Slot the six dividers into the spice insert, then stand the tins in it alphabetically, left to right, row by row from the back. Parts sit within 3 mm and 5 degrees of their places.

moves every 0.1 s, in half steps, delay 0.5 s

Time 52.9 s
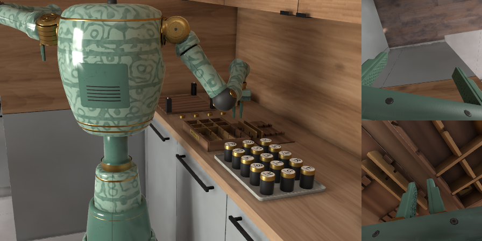C517 R565648733499600500400499510018e543608665 L352594788500600501400500506110e311534728

R510502501500496498500
hold
R498500500
hold
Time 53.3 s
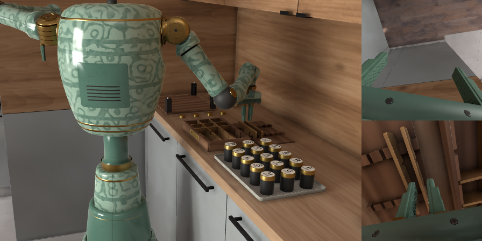C517 R576652734499600499404499472018e544608671 L352594788500600501400500506110e311534728

hold
R516510503
R528520506500502500500
R522530506
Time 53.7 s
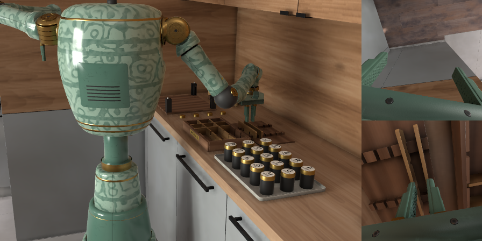C517 R579653735500600499405500469018e545608672 L352594788500600501400500506110e311534728

R510536503
R502538498
R500532498502500498500
R500518500
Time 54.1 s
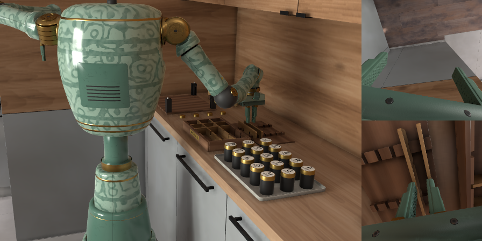C517 R581655735500600499405500469018e545608673 L351594788500600501400500506110e311534728

hold
R500500500
R500500498500500500482
hold
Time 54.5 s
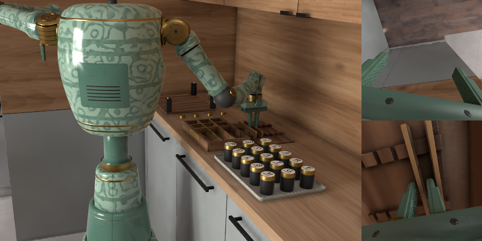C517 R583663736500600499405499470018e545608675 L352594788500600501400500506110e311534728

hold
hold
hold
hold
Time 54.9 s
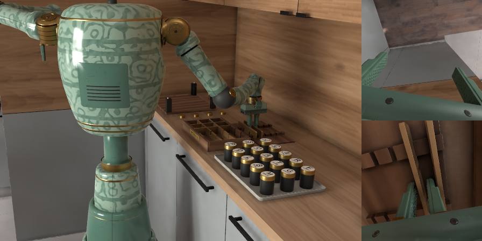C517 R583664736500600500405500470017e544609675 L352594788500600501400500506110e311534728

R500480500
R498458500e504498500
R498442498
R492436497500504500500
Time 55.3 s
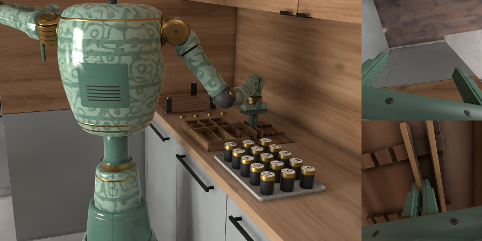C517 R583664736500600500405500470005e544609675 L352594788500600501400500506110e311534728

R475448488500520500500
R458468479500538500500
R452486476502550500500
R452496478502556500500e476512468
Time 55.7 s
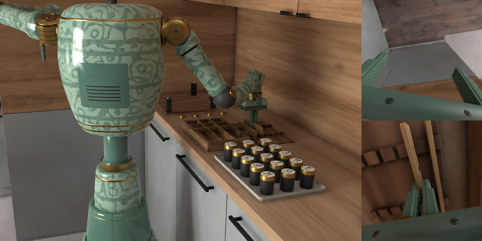C517 R583658736500600500405500470005e544609675 L352594788500600501400500506110e311534728

R452502478502558500500e472514472
R454504476502558500500e472512470
R454504476502558500500e470510470
R452506476502558500500e470508472
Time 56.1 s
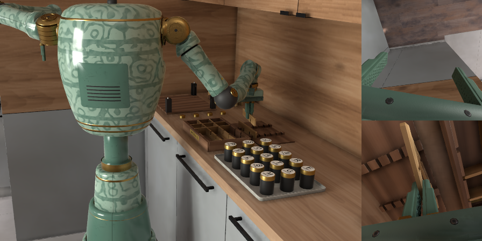C517 R576648733502600501401502489005e545608670 L352594788500600501400500506110e311534728

R452506478502556500500e468508471
R454504478502556500500e466510473
R454504476502556500500e464510475
R454506476502556500500e460510475
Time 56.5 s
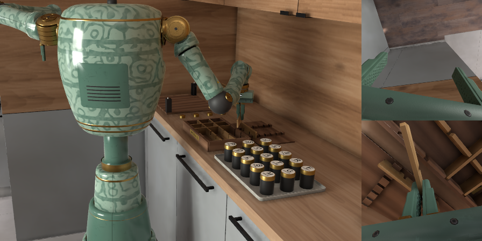C517 R566648727503600502406502533005e539610662 L352594788500600500400500506110e311534728

R454506476502556500500e456510476
R452504476502554500500e454510478
R456504478502538498500
R461504481500522500500
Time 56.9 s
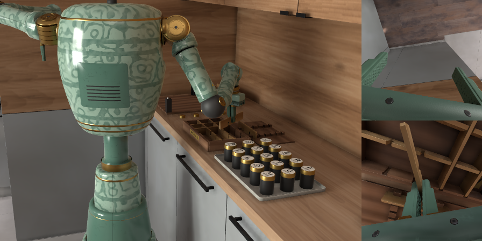C517 R556649722504600502429501570005e532613656 L352594788500600501400500506110e311534728

R477502488500510502500
hold
hold
hold
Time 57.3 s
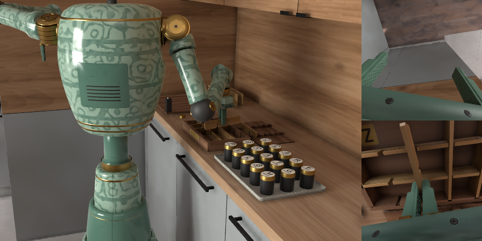C517 R545650717505600502463500593005e522615650 L352594788500600501400500506110e311534728

R500500500
R500504500
R502510500
R502512500
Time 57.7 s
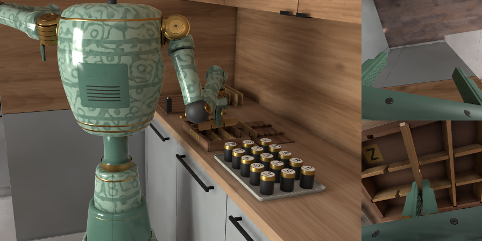C517 R541651714504600502469500595005e517615647 L352594788500600501400500506110e311534728

R500510498500500498500
R500510498
R498508500
R496506498
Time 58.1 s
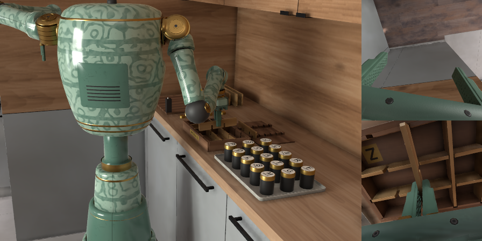C517 R541652715504600501469500595005e517615648 L352594788500600501400500506110e311534728

R494504498500500502500
R496504500498500506500
R498508500497500510500
R500510500
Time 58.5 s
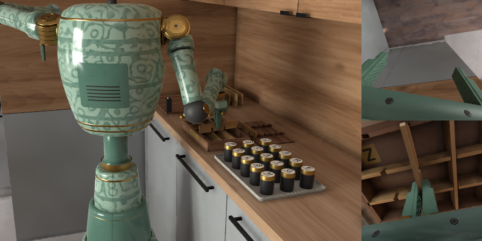C517 R542654714505600501469500595005e516615647 L352594788500600501400500506110e311534728

R500510500
R500510500
R502510500
R502510498e490504503
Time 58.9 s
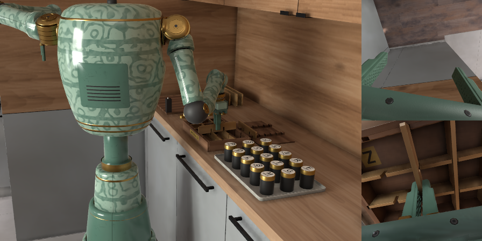C517 R541656714502600500469500595005e516616647 L352594788500600501400500506110e311534728

R500510498
R500510500
R500510500
R500510500
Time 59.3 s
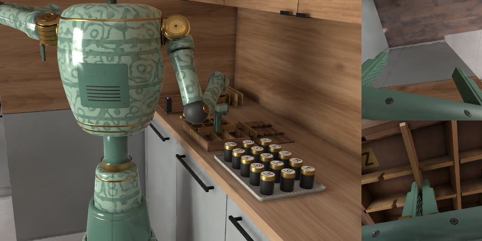C517 R541658714500600500469500595005e516616648 L351594788500600501400500506110e311534728

R502510500
R500510500
R500510500
hold
